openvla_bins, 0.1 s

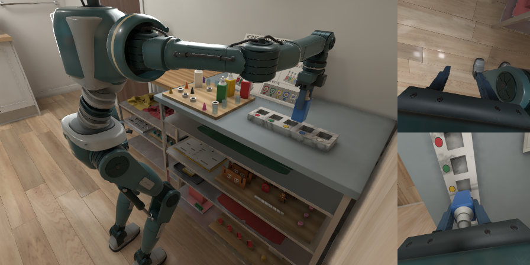R 369 -101 796, -2 85 52, 70 -36 62, 42. L -462 142 1362, -2 86 52, 71 38 -60, 61. Base. Camera 1309, 1 -85 -53

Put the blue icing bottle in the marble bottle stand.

134 134 126 128 129 128 83 128 128 128 128 128 128 142 128 128 128
